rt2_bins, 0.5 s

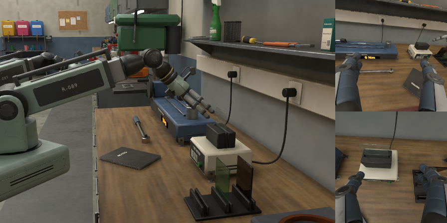R 504 -552 254, 50 -48 -73, -65 -76 6, 121, tips 0 -69 146, 12 69 146, -12 69 146. L 613 7 316, 57 -77 -29, -79 -61 6, 126, tips 0 75 145, 12 -74 147, -12 -74 147. Camera -502 -1063 520, 82 52 -24, 54 -84 0

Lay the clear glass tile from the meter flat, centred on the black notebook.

0 175 129 109 108 92 119 9 128 128 128 128 128 128 128 128 128 128 128 128 128 128 128 0 128 128 128 128 128 128 128 128 128
